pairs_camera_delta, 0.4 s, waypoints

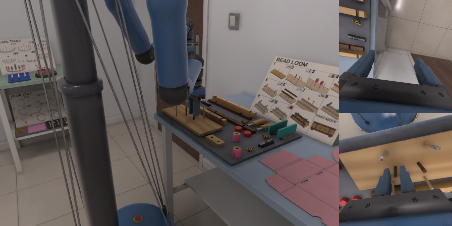R 110 -3 1156, 3 92 39, -50 -33 80, 24. L 94 -254 1444, 2 92 39, -51 -33 80, 94. Base. Camera 515, -2 -92 -39

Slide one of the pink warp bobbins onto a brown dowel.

R: position x=+24 y=-22 z=-40 rotation rx=-0.4 ry=-0.4 rz=-0.1 grip=+18 | L: position x=+1 y=+0 z=+0 | base forward=+0 left=-1 turn_left=+0.0
